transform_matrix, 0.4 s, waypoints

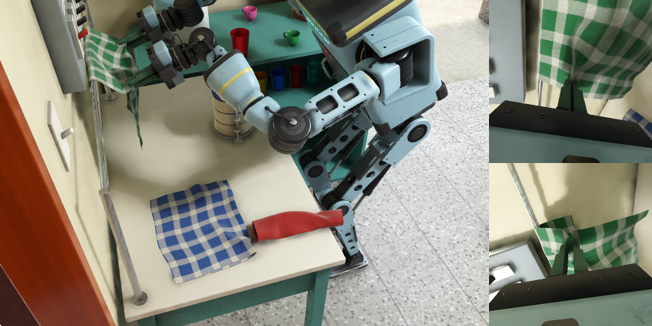R 718 -104 444, 94 0 -34, -34 1 -94, 12. L 720 102 445, 94 0 -34, -34 0 -94, 2. Base. Camera 726 1186 1145, -19 -70 -69, -96 29 -3
right matrix: -0.006 -0.335 0.942 0.718 -1.000 0.007 -0.004 -0.104 -0.006 -0.942 -0.335 0.444; gripper: 0.012
left matrix: 0.002 -0.339 0.941 0.720 -1.000 -0.005 0.001 0.102 0.004 -0.941 -0.339 0.445; gripper: 0.002
base: 0.000 0.000 0.000

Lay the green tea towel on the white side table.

right matrix: -0.005 -0.474 0.881 0.655 -1.000 0.005 -0.003 -0.055 -0.003 -0.881 -0.474 0.415; gripper: 0.009
left matrix: 0.001 -0.473 0.881 0.658 -1.000 -0.003 0.000 0.152 0.003 -0.881 -0.473 0.416; gripper: 0.004
